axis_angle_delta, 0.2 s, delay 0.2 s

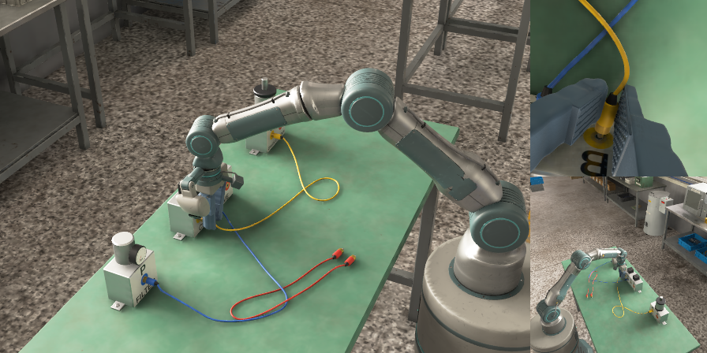R 636 278 46, 1 0 -100, -16 99 0, 12. Base. Camera -301 1374 1180, 47 -67 -57, -82 -57 -1

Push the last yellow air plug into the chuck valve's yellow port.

position: 1.0 0.2 0.0; gripper: 0.0
